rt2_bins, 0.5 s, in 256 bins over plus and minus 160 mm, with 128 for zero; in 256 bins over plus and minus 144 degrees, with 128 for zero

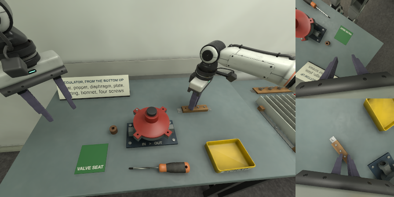R 549 -209 34, 0 0 -100, -76 65 0, 19. L 403 267 178, 0 0 -100, -70 71 0, 57. Base. Head 0 46. Camera 151 0 489, 70 0 -72, 0 -100 0

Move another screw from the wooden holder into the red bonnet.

0 127 128 123 128 128 128 255 128 128 128 128 128 128 141 128 128 128 128 128
